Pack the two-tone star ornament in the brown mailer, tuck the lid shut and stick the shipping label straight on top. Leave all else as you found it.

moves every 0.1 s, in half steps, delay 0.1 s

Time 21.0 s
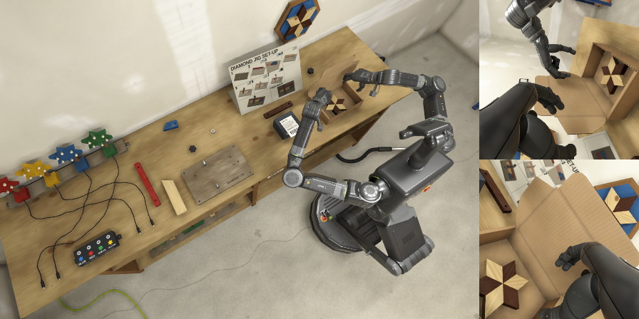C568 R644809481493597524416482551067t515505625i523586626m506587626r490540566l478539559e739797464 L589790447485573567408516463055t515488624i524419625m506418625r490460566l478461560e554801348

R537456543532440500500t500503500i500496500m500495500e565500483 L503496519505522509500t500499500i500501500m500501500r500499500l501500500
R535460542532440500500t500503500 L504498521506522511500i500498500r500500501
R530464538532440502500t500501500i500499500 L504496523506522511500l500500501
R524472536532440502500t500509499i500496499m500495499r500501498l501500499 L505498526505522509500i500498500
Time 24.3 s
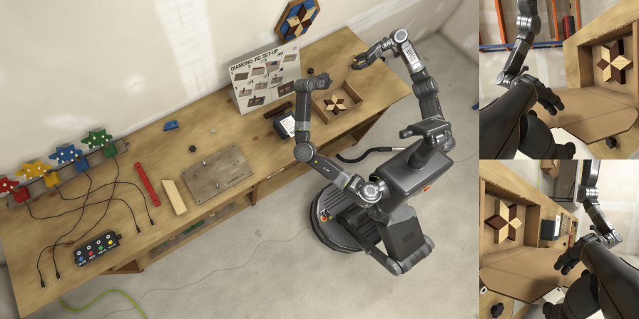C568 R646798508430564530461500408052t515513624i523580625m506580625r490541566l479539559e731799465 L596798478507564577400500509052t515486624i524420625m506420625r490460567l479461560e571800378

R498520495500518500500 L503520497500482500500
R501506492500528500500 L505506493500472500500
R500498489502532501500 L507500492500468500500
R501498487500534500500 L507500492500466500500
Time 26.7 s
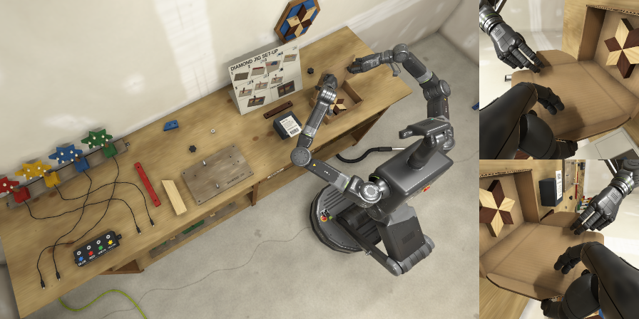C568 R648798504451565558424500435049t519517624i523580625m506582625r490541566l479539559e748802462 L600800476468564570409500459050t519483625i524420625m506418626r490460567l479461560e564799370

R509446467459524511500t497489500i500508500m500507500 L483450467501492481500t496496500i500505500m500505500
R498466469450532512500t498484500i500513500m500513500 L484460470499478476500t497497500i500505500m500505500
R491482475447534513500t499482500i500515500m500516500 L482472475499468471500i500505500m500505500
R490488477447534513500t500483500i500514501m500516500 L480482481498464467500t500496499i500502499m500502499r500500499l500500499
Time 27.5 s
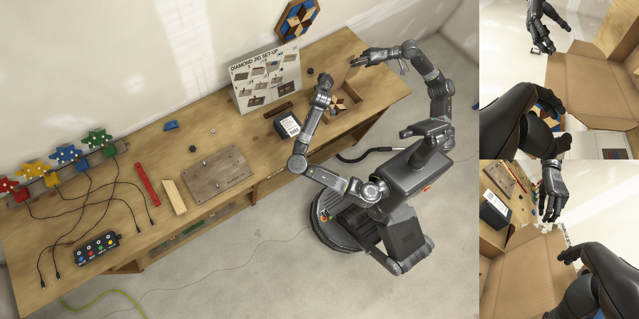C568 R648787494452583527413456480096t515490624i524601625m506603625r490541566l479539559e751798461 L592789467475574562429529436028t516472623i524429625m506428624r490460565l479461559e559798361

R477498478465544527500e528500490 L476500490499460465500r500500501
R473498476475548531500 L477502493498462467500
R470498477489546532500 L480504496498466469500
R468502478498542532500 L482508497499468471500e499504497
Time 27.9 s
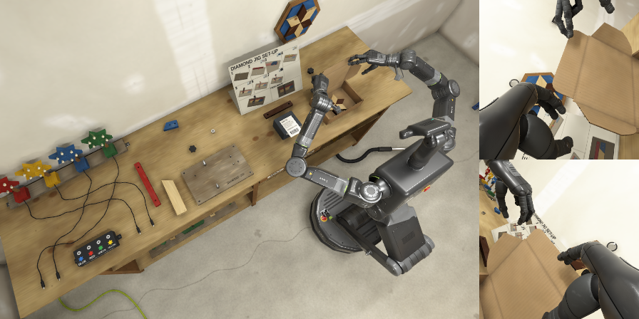C568 R643786490444580522422440519096t515490624i523602626m506604625r490541566l479539559e757798459 L587789465478580555458543420036t515479624i524427626m506428625r490460566l478461559e558800359

R466502482505540530500 L482508501499468471500
R466500484514542529500e441572513 L483512504499468471500
R464500488520544530500e417590512 L485518509499468470500
R461504491525546529500 L488526514499466470500
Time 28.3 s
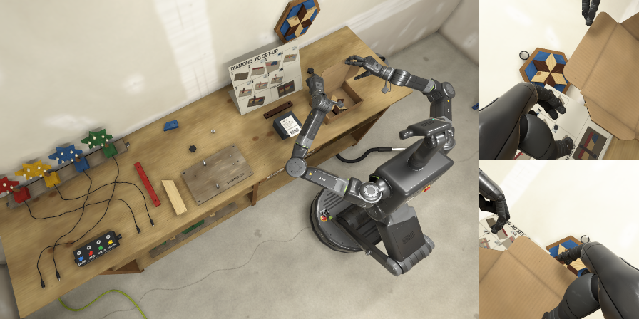C568 R636787486438566542445425537096t515490624i523602626m506604625r490541566l479539559e752806460 L584792465483585549487548413037t515479624i524427626m506428625r490460566l478461560e558801359

R458504492529546529500 L489534521499466470500
R458504492534548527500 L496546526499468470500
R463506491533544524500 L502552527500472474500
R475504492524528516500 L506536517500482485500
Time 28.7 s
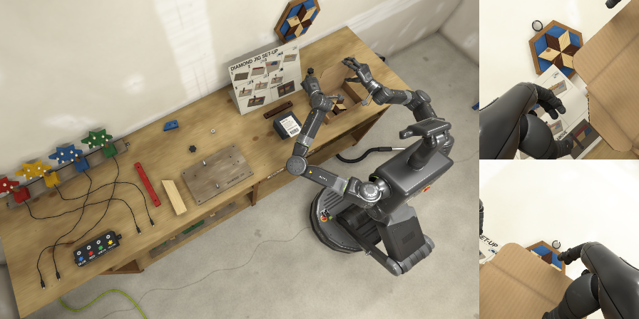C568 R628787486444543571473410534096t515490624i523602626m506604625r490541566l479539559e731824460 L582799470491588546518547413037t515479624i524427626m506428625r490460566l478461560e561806363

R493500497510512506500
hold
hold
R500500500
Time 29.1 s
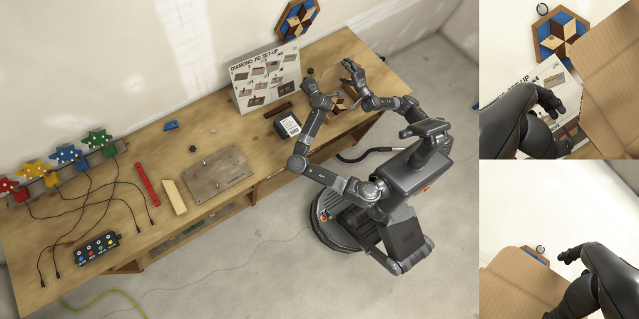C568 R625787485451531581484405527096t515490624i523602626m506604625r490541566l479539559e723829458 L583804472494589545528545415037t515479624i524427626m506428625r490460566l478461560e563808365

hold
hold
R500498500 L500498500
L502498501
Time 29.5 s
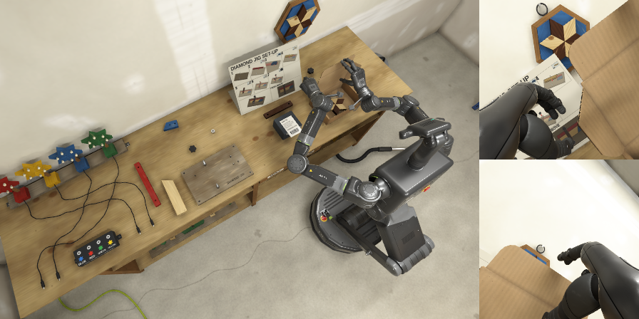C568 R625787486451531581484405527096t515490624i523602626m506604625r490541566l479539559e723829458 L582804472494589545528545415037t515479624i524427626m506428625r490460566l478461560e563808365

hold
hold
R499498502
R491500518
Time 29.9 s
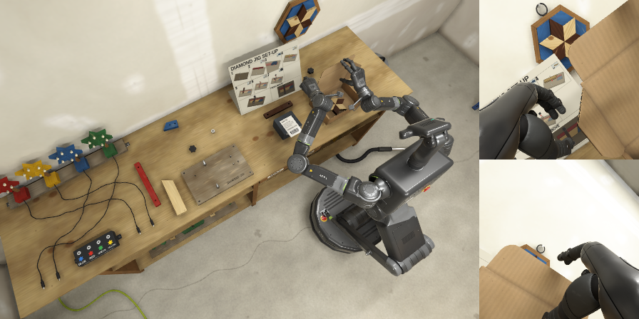C568 R625787486451531581484405527096t515490624i523602626m506604625r490541566l479539559e723829458 L583804472494589545528545415037t515479624i524427626m506428625r490460566l478461560e563808365

R481500536498500499500e494488504
R478508543e494490504
R480516539499498497500
R487530523
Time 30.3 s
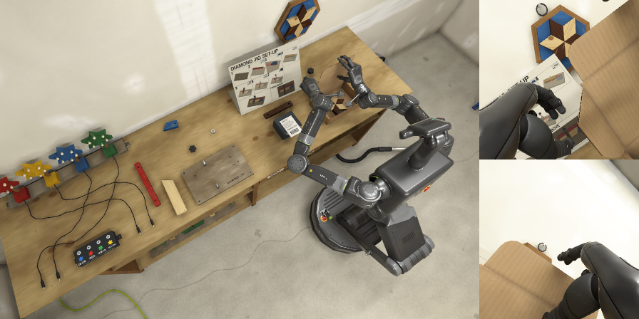C568 R621789493451532581483405528096t515490624i523602626m506604625r490541566l479539559e722828459 L582804472494589545528545415037t515479624i524427626m506428625r490460566l478461560e563808365

R498532506502500501500
R506528490510500508500
R511520483519500512500
R511518483524500514500
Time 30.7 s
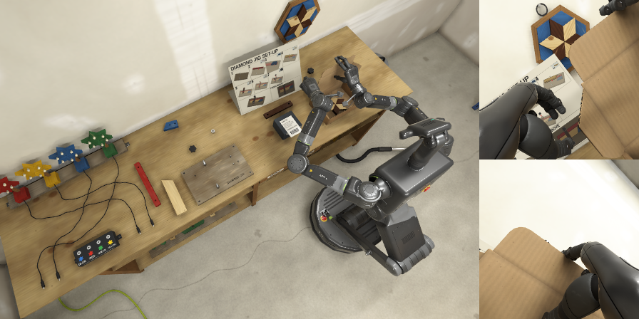C568 R621793494450529582485404525096t515490624i524607624m506604625r490541566l479539559e722831457 L583804472494589545528545415037t515479624i524427626m506428625r490460566l478461560e563808365

R510518485524500514500i500494502e514528486
R510518485520500510500i500493503
R512522481514500508500i500491503
R516528476509500504500i499490503
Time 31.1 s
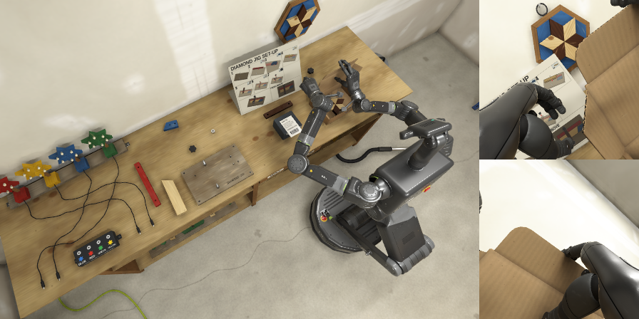C568 R623794491448511585494401510096t515491624i524609623m506604625r490541566l479539559e725837455 L583804472494589545528545415037t515479624i524427626m506428625r490460566l478461560e563809366

R518534473t500499500i499488504
R518544473499500497500i499485505
R514554476495500496500i499482506
R510564485489500491500i499477508
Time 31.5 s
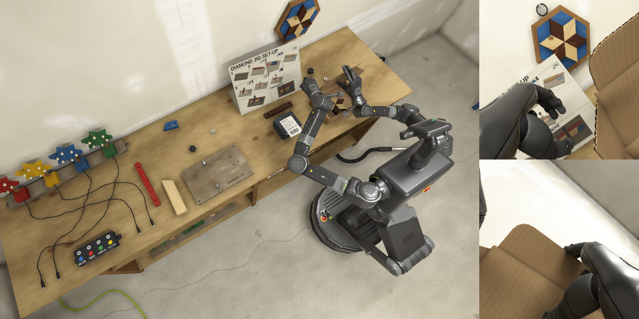C568 R626797485448506585497400505096t515490624i524615620m506604625r490541566l479539559e728841452 L583804472494589545528545415037t515479624i524427626m506428625r490460566l478461560e563808366

R505570493484502487500i499472509
R503552497478502485500i499475507e510504497
R506532491474502483500i499485503
R510522487471500482500i499487503
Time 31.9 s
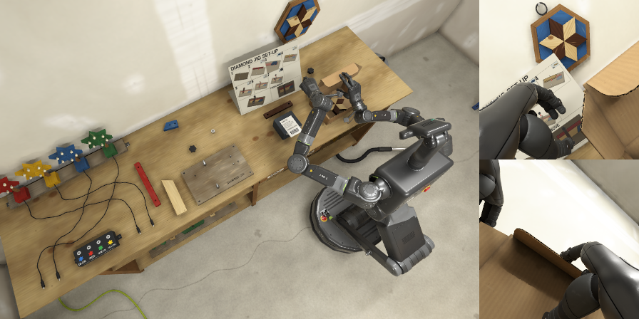C568 R628808482449518584491402516096t515490624i524600626m506604625r490541566l479539559e731844450 L582805473494589545528545415037t515479624i524427626m506428625r490460566l478461560e563809366

R510522487469500481500i499487503
R506518491476500484500i499487503
R502512494483500489500t500502501i499496501m500498500
R505482493485500490500t500508501i500505499m500492500
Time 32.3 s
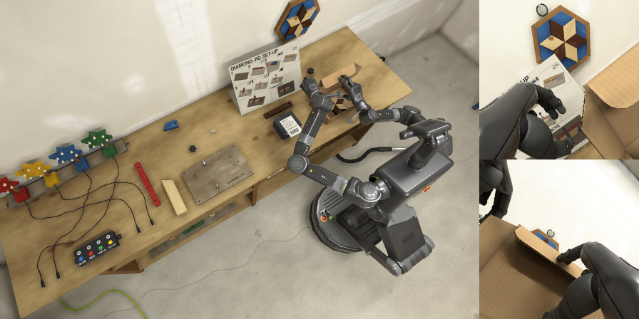C568 R630812479451538579480408532096t515490624i523597627m506604625r490541566l479539559e731843451 L583804472494589545528545415037t515479624i524427626m506428625r490460566l478461560e563808366

R509452489483500489500t500512501i500507498m500488500e478464523 L501498498
R506432490485500490500t500512500i500506498m500488500e469452528
R509428493484500491500m500501500e469450528
R536434486484500491500t500505498e495452524
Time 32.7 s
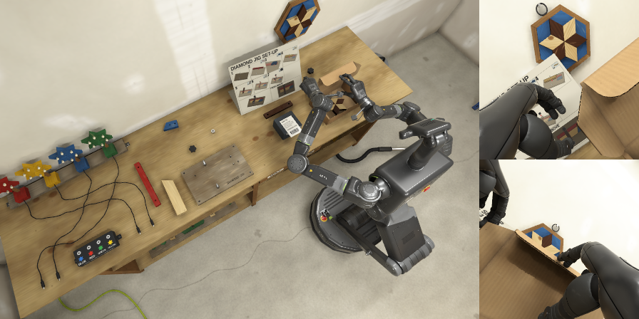C568 R631804478455550574473414543079t515503625i523601626m506593625r490541566l479539559e726834456 L582804472494589545528545415037t515479624i524427626m506428625r490460566l478461560e563809366

R569438478485498490500t500509500
R591442494485494490500t500513500
R596448519485492490500t500512500
R591458548482490491500t500510500
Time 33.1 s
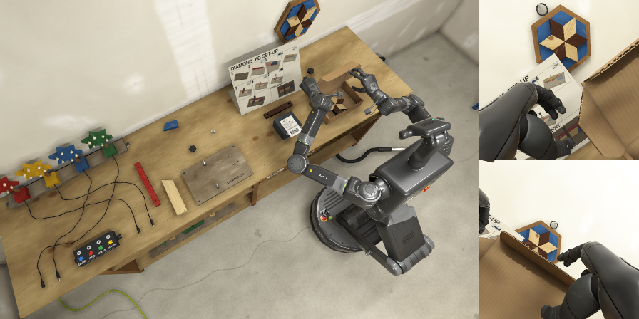C568 R642793476457560567467420550074t515511625i523600626m507599625r490541566l479539559e731827459 L582804472494589545528545415037t515479624i524427626m506428625r490460566l478461560e563808365

R582466568479488489500t500501500i500499500m500496500
R567478585477486487500i501502499m500498500e591456489
R554488595476484486500t499501500i501497499m500493500
R538500602473484487500t500501500i501495499m500489500
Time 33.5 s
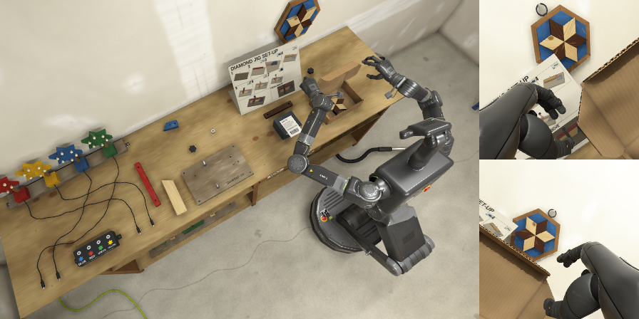C568 R659787488457572555457431558065t515518624i523597627m506596625r490541566l479539559e751818458 L583804472494589545528545415037t515479624i524427626m506428625r490460566l478461560e563808365

R524512605473484487500i500494499m500488500
R508530603476484486500t500501500i500492499m500488500
R494546590479486487500i500490500m500488500
R476560559486490492500t500501500i500490500m500489500
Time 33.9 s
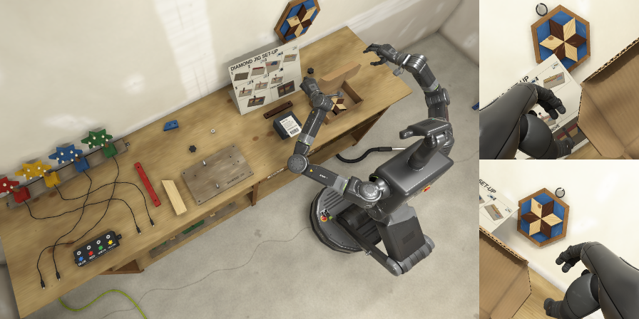C568 R665790509460585535444447563054t515519624i524591626m506584625r490541566l479539559e754813458 L583804472494589545528545415037t515479624i524427626m506428625r490460566l478461560e563809365

R463566526493494495500t500502500i500489500m500495500
R468554504497498497500i500489500m500497500
R478532500t500506499i500498500m500496499r500500499
R490514498t499500500i500498500m500499500r500499500
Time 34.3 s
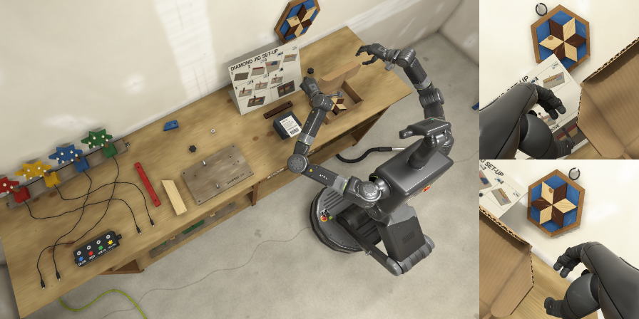C568 R659802518462589527438454564041t515520624i524577626m506575625r490541566l479539559e749816459 L583804473494589545528545415037t515479624i524427626m506428625r490460566l478461560e563809365

R494504498500500500500t500501500i500497500m500499500
Rt500498500m500501500r500500501
Ri500497500
hold
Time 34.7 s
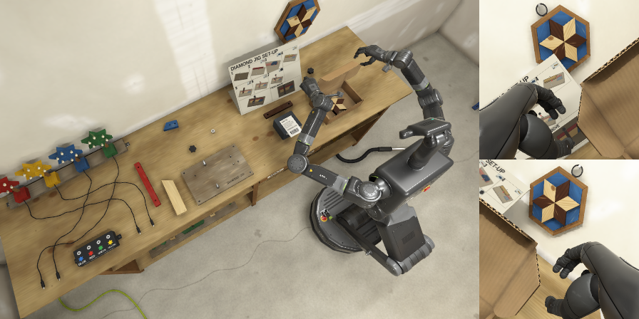C568 R658804518462589527438454564036t515522624i524573626m506573625r490540566l479539559e748817459 L583804472494589545528545415037t515479624i524427626m506428625r490460566l478461560e563808365

Rt500499500
hold
R500496494
hold
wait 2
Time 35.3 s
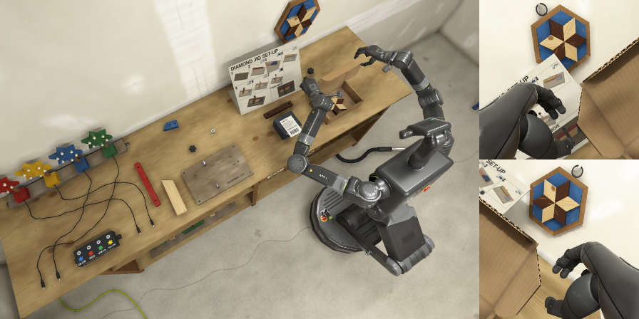C568 R658804517462589527438454564037t515521624i524573626m506573625r490540566l479539559e748817459 L583804472494589545528545415037t515479624i524427626m506428625r490460566l478461560e563809365

R481496488498500499500 L519498506
R462496476497502497500 L537496515498498499500
R456496465 L549496518
R462498461500500500500 L549496513
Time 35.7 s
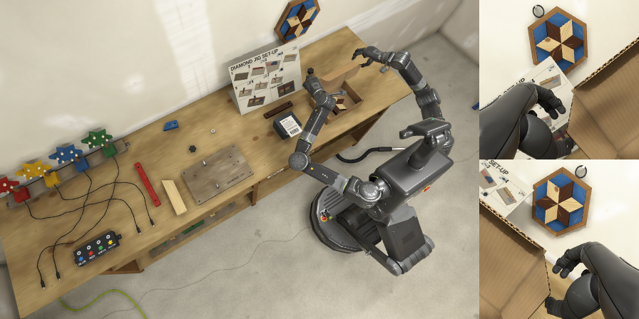C568 R652804514464590526438456565037t514521624i524573626m506573625r490540566l479539559e744817460 L589804475494590544529544415038t514480624i524427626m506428625r490460566l478461560e566808370

R465498458501496503500 L550498510503504499500
R467500459501492503500 L549500507504508500500e511500515
R481504466502486501500 L537504500502514501500t502499500
R493504474502480501500t503501501 L523504490502520501500
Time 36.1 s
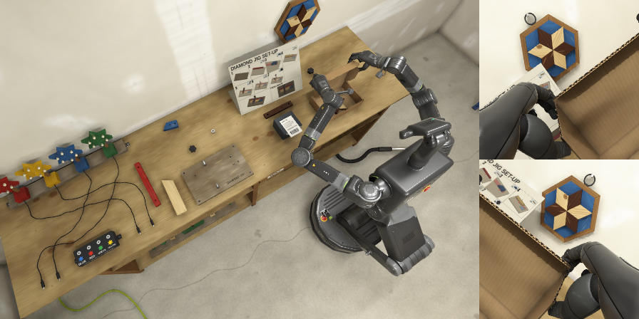C568 R647804507462589525436455563038t512520624i524573626m506573625r490540566l479539559e742818461 L597804477495589546526545415039t513481624i523427626m506428625r490460566l478461560e568808373

R503504477502478501500t505501501 L515504484502522501500t503498500
R503506477500476500500t506501501 L516506483500524500500t504498500
R503508477498476499500 L516506483498524499500
R505510476496476498500t506501500 L514508482498524499500t505498501
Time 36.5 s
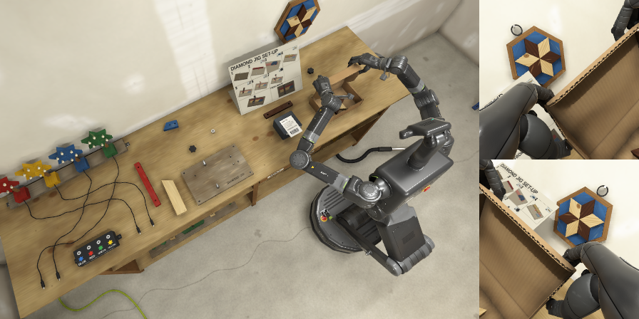C568 R647805503459589520427455551038t512520625i524573626m506573625r490540566l479539559e744819460 L601806474502589546511545412038t513480624i523427626m506428625r490460566l478461560e566809370

R508512475496476498500t506501500 L514510482496524498500t505498501
R506512474497476497500t506501500e514498497 L516512481496524498500
R508518469498476495500t506501500 L520518478494522498500t504498500
R509524463496478494500t506501500 L526524474493520497500t504498500
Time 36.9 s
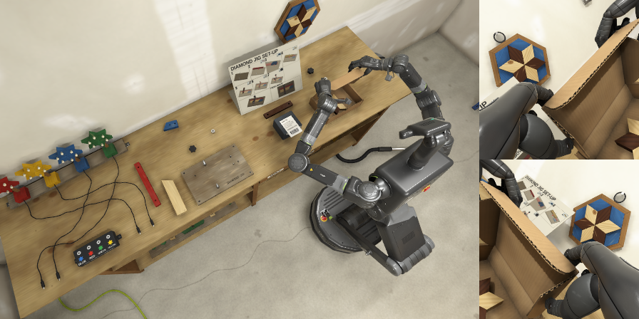C568 R649808498458590511419457539038t514520625i524573626m506573625r490540566l479539559e747820459 L604808471510590543496543410038t514480625i523426626m506428625r490460566l478461560e564811367

R511530461496484494500 L527530470492516499500
R511532463495492496500 L525534471494510500500i500501499
R512534466499498497500 L523536470497502501500t504497499
R514536467500502500500i500500499 L518538471499496502500i500502499
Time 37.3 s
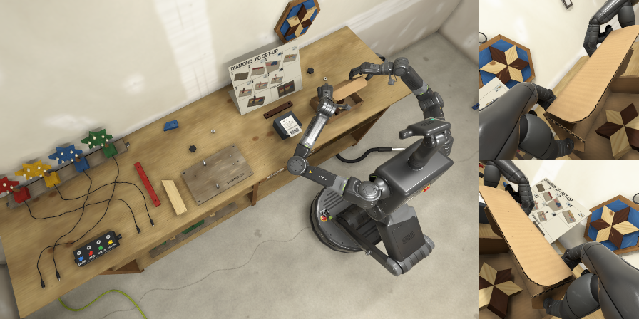C568 R651814491461592505414461532039t516519625i524573626m506573625r490540566l479539559e751821457 L609814465514592537488539409039t515480625i523426625m506428625r490460566l478461560e563813364

R516538472504508502500t503503499 L514540471504490502500
R518540477503512503500 L511540472506486500500
R516534483502514505500t502503499 L505534476506486500500i500503500
R515526489501514507500t500503500i500499500 L499528480504486500500t502497500i500500501
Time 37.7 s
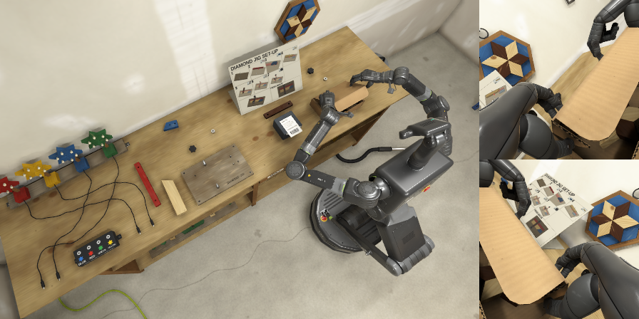C568 R655822486459591509416459537039t517520624i524575625m506573625r490540566l479539559e759825453 L612822460511590541494542409039t516480624i524426625m506428625r490460566l478461560e562819360

R520520498502512505500t499508499i499496500m500497500r500500498l500500499 L489524480504486500500t500494499i500502500m500502499r500500499l501500499e495516476
R524518503502512505500t500514498i499492499m500494499r500500497l500500497 L483520478505488498500t500490499i499505500m500504499r500500497l501500497
R518508503t501517496i499489498m500492497 L485510483503492499500t500493499i499504499m500504499
Rt501508498i500495499m500496498r500500497 L492504493t500496499i499504499m500504499r500500497
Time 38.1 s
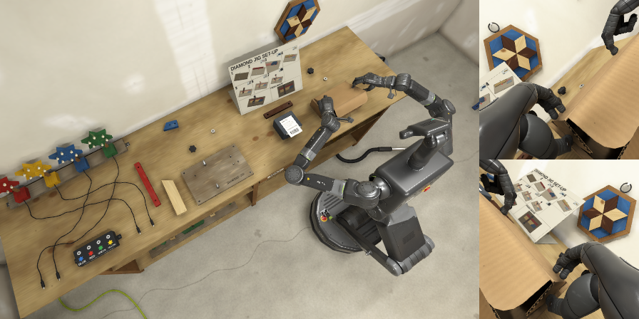C568 R659826486456589514422455543029t515527623i523572625m506570625r490540564l479540557e766826448 L610826457508589545501545411031t516474624i524426625m506429625r490460564l479461558e561823355

Rt500500501i500498500m500498500r500500497l500500498 Lt499507501i500501500m500497501r500500502l500500502
R500500500t500495502i500500501m500501502l500500498 Li501500501r500500502l500500502
Rt500495502r500501497l500501498 Lm501496501
Rt500498501m500499501 Lm500499500r500500502l500500501
